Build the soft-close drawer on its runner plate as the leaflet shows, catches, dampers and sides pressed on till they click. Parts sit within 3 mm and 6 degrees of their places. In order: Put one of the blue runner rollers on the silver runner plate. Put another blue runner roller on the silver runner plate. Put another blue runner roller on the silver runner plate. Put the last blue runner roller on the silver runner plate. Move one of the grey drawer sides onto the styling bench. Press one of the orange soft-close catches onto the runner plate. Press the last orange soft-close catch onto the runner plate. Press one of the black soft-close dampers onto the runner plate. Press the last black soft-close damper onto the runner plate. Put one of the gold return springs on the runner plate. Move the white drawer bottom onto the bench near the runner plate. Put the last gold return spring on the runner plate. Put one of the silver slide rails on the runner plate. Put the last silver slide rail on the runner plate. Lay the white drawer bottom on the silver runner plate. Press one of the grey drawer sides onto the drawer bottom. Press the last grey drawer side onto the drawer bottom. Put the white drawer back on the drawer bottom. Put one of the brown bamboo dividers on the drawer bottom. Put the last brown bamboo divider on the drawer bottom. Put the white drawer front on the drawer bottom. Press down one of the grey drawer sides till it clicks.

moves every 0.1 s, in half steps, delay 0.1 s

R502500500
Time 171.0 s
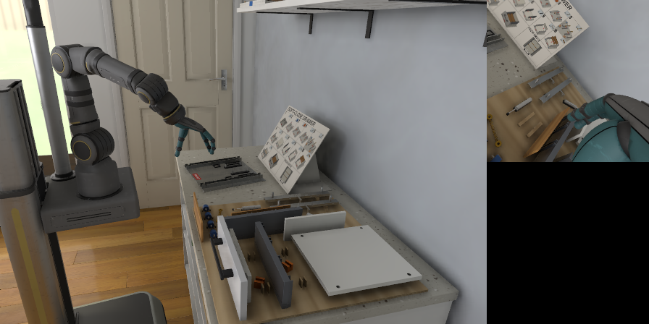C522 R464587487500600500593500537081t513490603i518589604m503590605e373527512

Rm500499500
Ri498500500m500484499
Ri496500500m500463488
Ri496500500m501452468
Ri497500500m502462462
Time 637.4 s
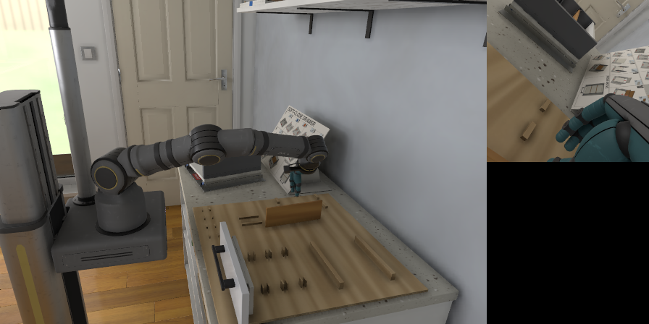C522 R543629508501600501482499598018t512524605i518554605m504555605e477573459

hold
hold
R500500496
R500500498
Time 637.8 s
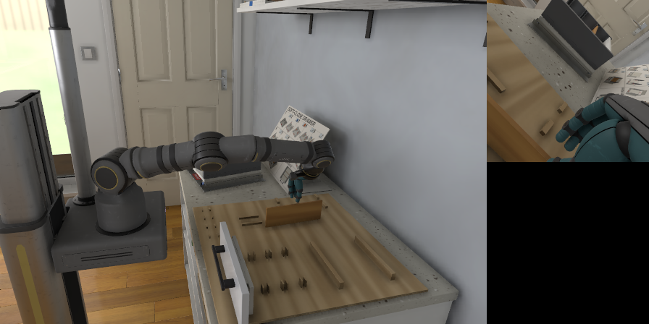C522 R543630502500600500470500595018t512524605i518554605m504555605e478577459

hold
R500502500
R502516500
R502530502
R502544502500498500500
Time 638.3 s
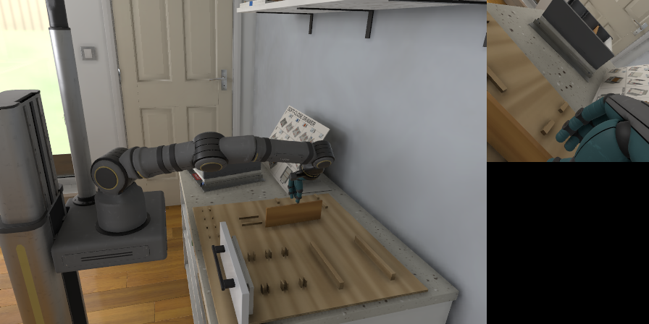C522 R543631502500600500470500595018t512524605i518554605m504555605e478577459

R500548502
R500544500
R500536500
R500522500
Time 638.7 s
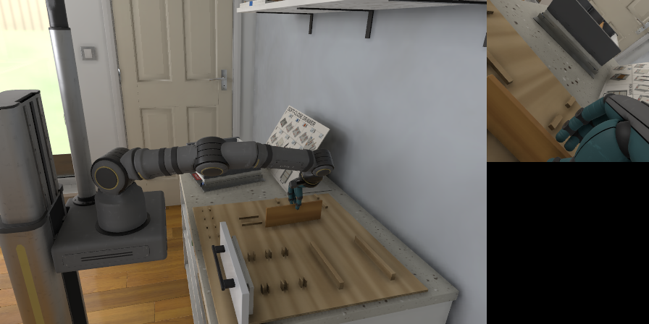C522 R543638503500600500469500595018t512524605i518554605m504555605e479580460

hold
hold
hold
hold
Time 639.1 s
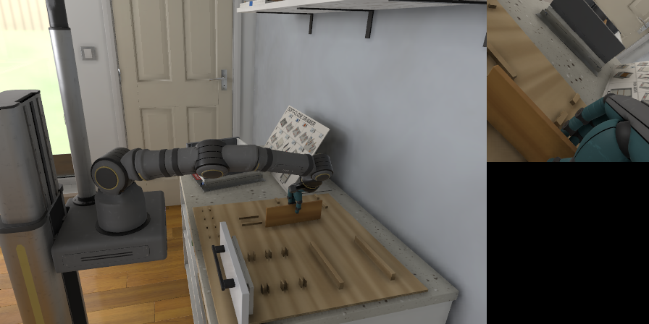C522 R543641503500600500469500595018t512524605i518554605m504555605e479582460

Rt501504500i500497500m500498500
Rt501506500i500495500m500496500
Rt501506500i500495500m500496500
Rt500506500i500494500m500496500
Rt500505500i500494500m500496500
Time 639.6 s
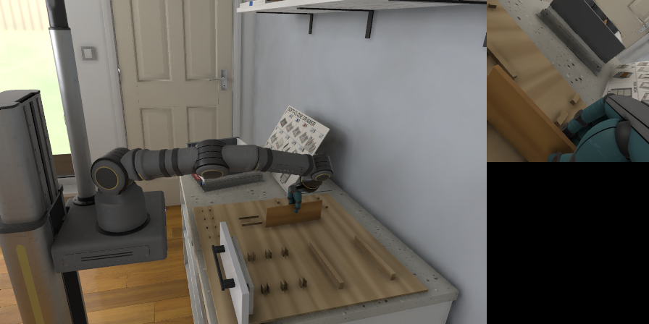C522 R543641503500600500469500595009t513529605i518550606m504551605e479582460

Rt500505500i500494500m500496501
Rt500501500i500497500m500495501
Ri500499499m500495500
Rt500504499i500497499m500498499
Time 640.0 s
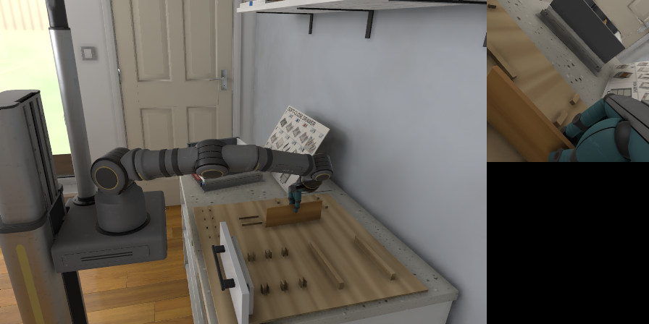C522 R543641503500600500469500595004t513531605i518547606m504547606e479582460

Rt501511497i499493498
Rt501517494i499490497m500498498
Rt502519493i499487495m500495497
R500498498
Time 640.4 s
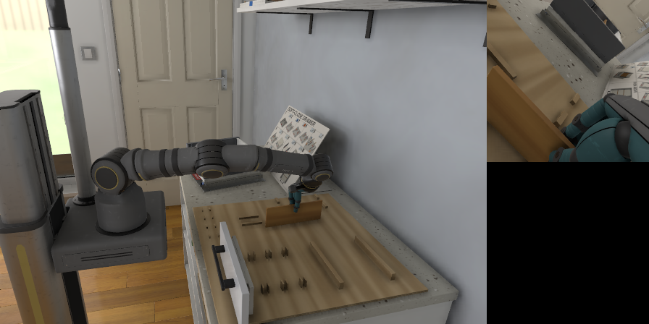C522 R543641503500600500469500595002t513532605i518546606m503547606e479582460

R500484498
R500468498
R500448500
R500438500
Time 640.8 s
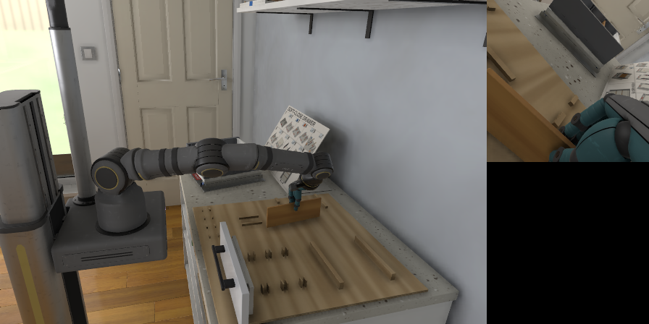C522 R543638503500600500469500595001t513532605i520545606m503547605e479581460

R500448500
hold
hold
hold
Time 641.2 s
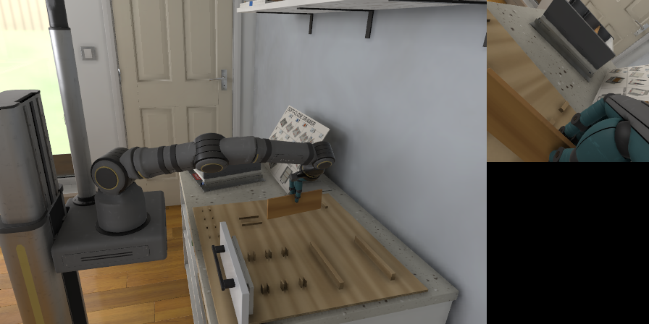C522 R543631503500600500469500595001t513532605i520545606m503547605e478578460

hold
hold
R498468500
R496438502500502500500
R489400511500506500500
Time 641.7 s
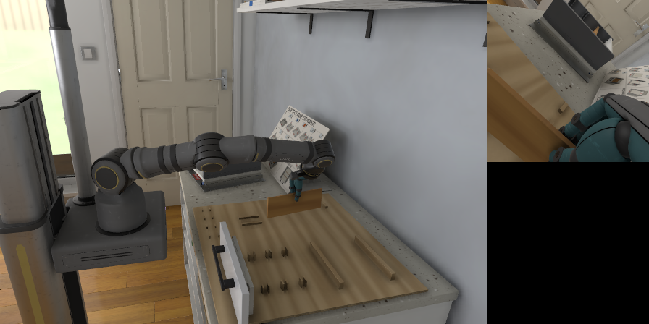C522 R543629503500600500469500595001t513532605i520545606m503547605e478577460

R479380527500512500500
R459380551500522500500
R442396577500530500500
R425426601500540500500
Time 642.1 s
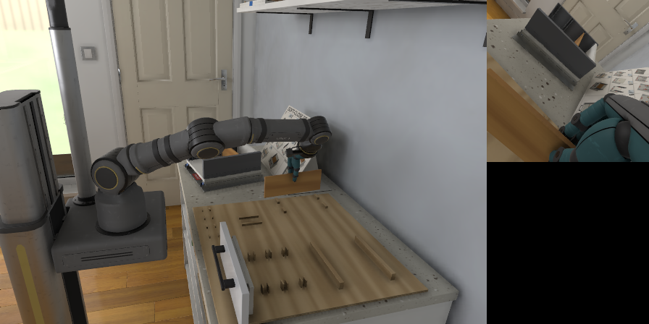C522 R540612507500600500476500597001t513532605i520545606m503547605e475568460

R414456614502546500500
R407478619502552500500
R403492622502556500500
R403498624502560500500
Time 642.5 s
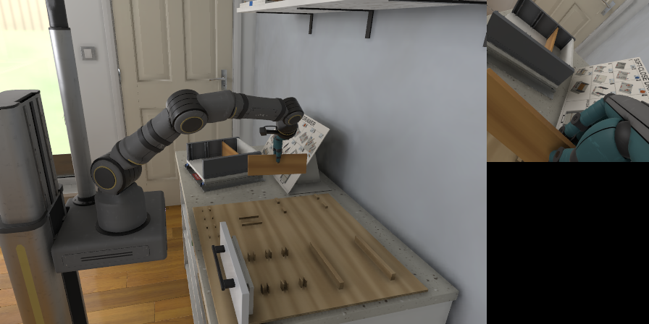C522 R527605525500600500500500600001t513532605i520545606m503547605e465551458

R403500624502562500500
R403500624502562500500
R403500624502564500500
R405500625502564500500t503517493i497487494m501494497
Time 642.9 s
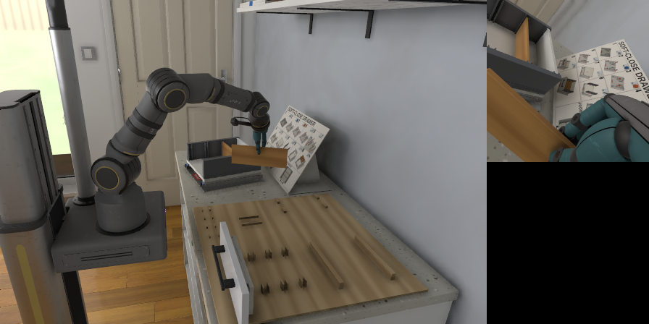C522 R512605544500600500532500595001t513532605i520545606m503547605e452539466

R405498625504566498500
R405494625504564498500
R406492627504564498500
R406492627504560498500
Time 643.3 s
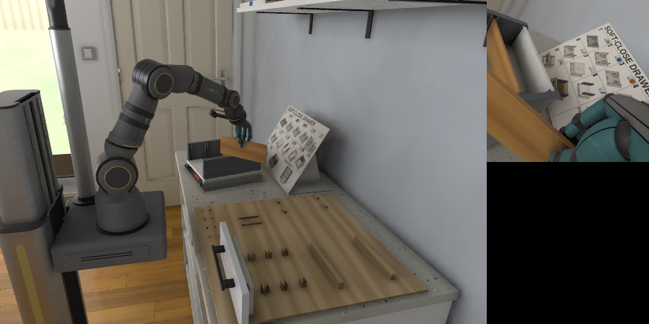C522 R497606563500600500562500578001t513532605i519544606m504547605e441534479

R406494627504558498500
R406496627504556496500
R407498625502552496500
R413502618502544498500
